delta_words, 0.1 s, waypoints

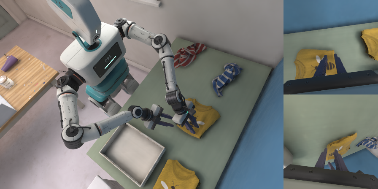R -7 939 344, 69 72 0, 51 -50 70, 30. L 107 931 295, 38 87 -32, -59 -4 -81, 29. Base. Camera 1004, -17 85 50, 98 20 0

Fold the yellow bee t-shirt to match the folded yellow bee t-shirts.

R right 5 up 7 away 16 tipaway 0 L right 21 up 6 away 19 tipaway 0 open 3 B500500500
